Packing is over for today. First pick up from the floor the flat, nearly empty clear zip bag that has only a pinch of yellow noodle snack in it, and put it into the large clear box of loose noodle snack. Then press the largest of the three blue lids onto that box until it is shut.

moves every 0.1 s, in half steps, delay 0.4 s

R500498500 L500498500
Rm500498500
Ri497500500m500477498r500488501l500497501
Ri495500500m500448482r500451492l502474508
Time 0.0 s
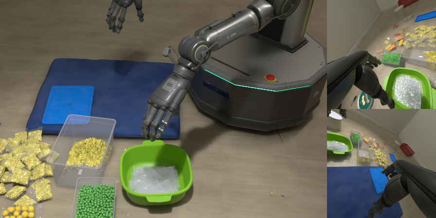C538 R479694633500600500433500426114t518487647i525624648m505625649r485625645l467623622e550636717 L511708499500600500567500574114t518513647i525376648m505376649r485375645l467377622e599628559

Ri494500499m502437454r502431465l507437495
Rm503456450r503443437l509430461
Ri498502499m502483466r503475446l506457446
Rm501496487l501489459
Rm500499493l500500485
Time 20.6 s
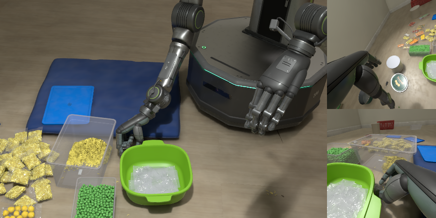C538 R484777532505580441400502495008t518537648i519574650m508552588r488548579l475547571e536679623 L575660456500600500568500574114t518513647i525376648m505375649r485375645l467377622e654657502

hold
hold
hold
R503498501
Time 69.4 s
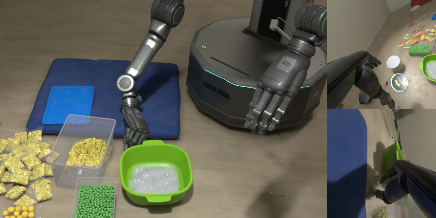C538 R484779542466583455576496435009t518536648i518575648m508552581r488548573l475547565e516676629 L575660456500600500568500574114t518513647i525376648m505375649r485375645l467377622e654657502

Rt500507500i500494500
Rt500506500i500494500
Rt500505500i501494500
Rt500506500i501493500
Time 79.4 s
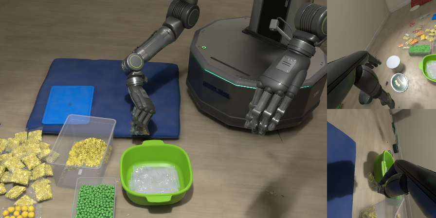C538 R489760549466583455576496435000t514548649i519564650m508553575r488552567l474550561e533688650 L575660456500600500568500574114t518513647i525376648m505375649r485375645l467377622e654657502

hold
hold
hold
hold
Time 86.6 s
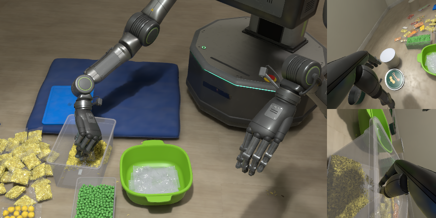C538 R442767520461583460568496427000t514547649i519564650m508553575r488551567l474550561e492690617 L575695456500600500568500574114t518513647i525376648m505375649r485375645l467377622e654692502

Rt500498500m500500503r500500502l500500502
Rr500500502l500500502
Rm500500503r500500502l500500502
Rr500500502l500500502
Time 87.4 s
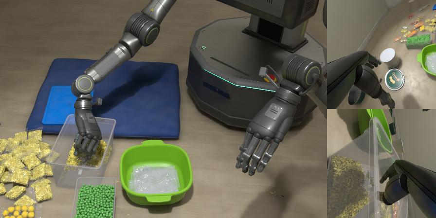C538 R442767520461583460568496427016t518532648i518580649m508551587r488549576l474547569e492690617 L575695456500600500568500574114t518513647i525376648m505375649r485375645l467377622e654692502

hold
hold
hold
R501478502
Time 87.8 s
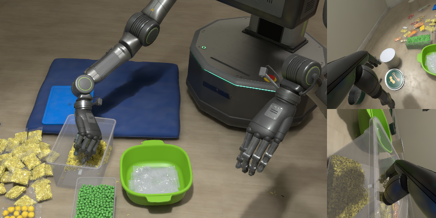C538 R442767520461583460568496427016t518532648i518580649m508551588r488548579l475546571e492690617 L575695456500600500568500574114t518513647i525376648m505375649r485375645l467377622e654692502

R502456504
R504426507
R505404509
R503390510498500501500
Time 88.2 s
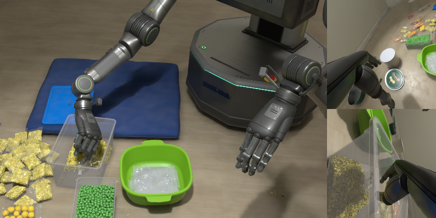C538 R442767520461583460568496427016t518532648i518580649m508551588r488548579l475546571e492690617 L575695456500600500568500574114t518513647i525376648m505375649r485375645l467377622e654692502

R503388510
R503398510
R502412508
R501430506
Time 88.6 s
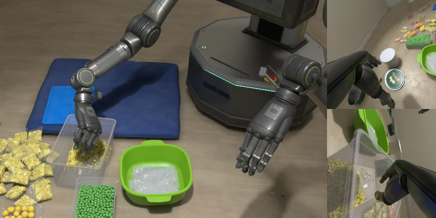C538 R442758521461583460568496427016t518532648i518580649m508551588r488548579l475546571e494695622 L575695456500600500568500574114t518513647i525376648m505375649r485375645l467377622e654692502

R502450504
R501468502
R501484502
hold
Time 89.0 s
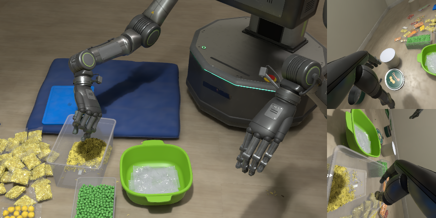C538 R443741522461583460568496427016t518532648i518580649m508551588r488548579l475546571e493697627 L575695456500600500568500574114t518513647i525376648m505375649r485375645l467377622e654692502

hold
hold
hold
hold
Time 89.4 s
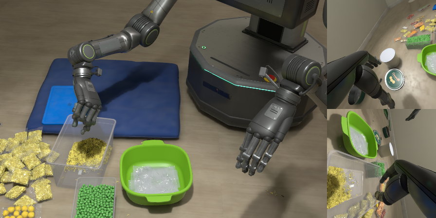C538 R443735523461583460568496427016t518532648i518580649m508551588r488548579l475546571e492697628 L575695456500600500568500574114t518513647i525376648m505375649r485375645l467377622e654692502

hold
hold
hold
hold
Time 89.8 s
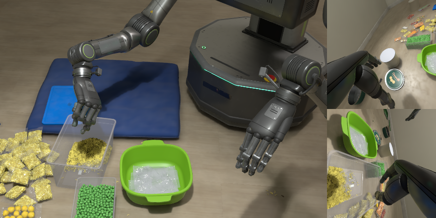C538 R443735523461583460568496427016t518532648i518580649m508551588r488548579l475546571e492697628 L575695456500600500568500574114t518513647i525376648m505375649r485375645l467377622e654692502

hold
hold
hold
hold
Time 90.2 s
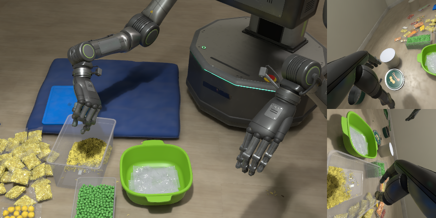C538 R443735523461583460568496427016t518532648i518580649m508551588r488548579l475546571e492697628 L575695456500600500568500574114t518513647i525376648m505375649r485375645l467377622e654692502

hold
hold
hold
hold
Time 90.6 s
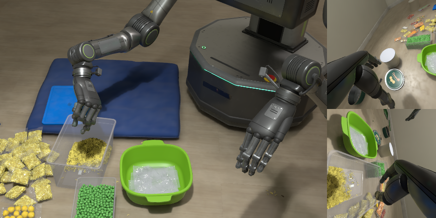C538 R443735523461583460568496427016t518532648i518580649m508551588r488548579l475546571e492697628 L575695456500600500568500574114t518513647i525376648m505375649r485375645l467377622e654692502

hold
hold
hold
hold
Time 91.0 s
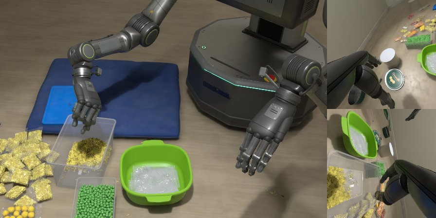C538 R443735523461583460568496427016t518532648i518580649m508551588r488548579l475546571e492697628 L575695456500600500568500574114t518513647i525376648m505375649r485375645l467377622e654692502

Rt499493502i499509502
Rt499479503i499524502
Rt500469501i499534499
Rt501468498i501532496
Rt501475496i501520496
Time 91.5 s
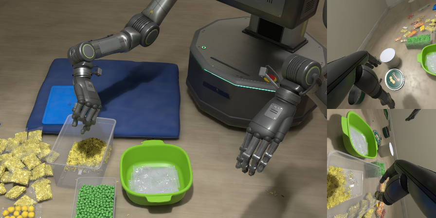C538 R443735523461583460568496427016t518532648i518580649m508551588r488548579l475546571e492697628 L575695456500600500568500574114t518513647i525376648m505375649r485375645l467377622e654692502

hold
hold
hold
hold
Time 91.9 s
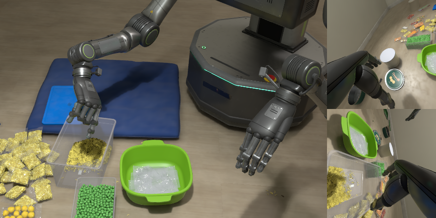C538 R443735523461583460568496427071t518496649i517619649m508551588r488548579l475546571e492697628 L575695456500600500568500574114t518513647i525376648m505375649r485375645l467377622e654692502

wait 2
R499498516504496498500t500505501i500493502
R498498535508490498500t500509501i500489502
R497498560513482495500t500511501i500488501
R496496579517476494500t499511500i500489500
R495498590520472492500t499510500i500490500
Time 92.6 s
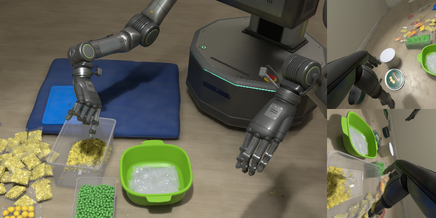C538 R443735523461583460568496427083t518487647i518624648m508551588r488548579l475546571e492697628 L575695456500600500568500574114t518513647i525376648m505375649r485375645l467377622e654692502

R495498595522472491500t500510500i500490498
R495498595522472491500t500509498i500490492
R493498596522472491500t500510492i500490487
R494500593522470491500t500511485i501491484
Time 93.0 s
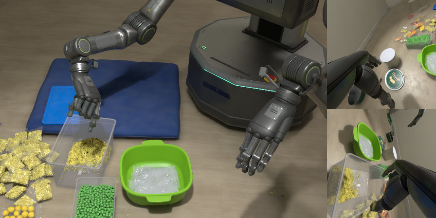C538 R442735532466586462575500433060t518501648i518608649m508551588r488548579l475546571e489696631 L575695456500600500568500574114t518513647i525376648m505375649r485375645l467377622e654692502

R493502591522470491500t502510483i502491489
R494504589522470491500t502508488i502491494
R495508586522470491500t501508494i501491498
R496514583522470491500t501509499i501495500
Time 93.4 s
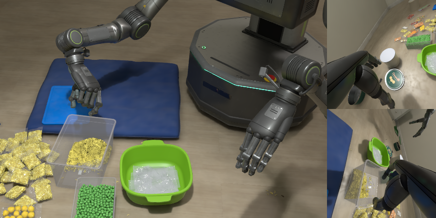C538 R442735548475592468584504446039t518515643i518592638m508551588r488548579l475546571e484694637 L575695456500600500568500574114t518513647i525376648m505375649r485375645l467377622e654692502

R496518579523472493500t501508500i501495500
R496526583523474493500i501496500
R496534588520478494500t500501500
R497544589517480494500t500500499i500498500
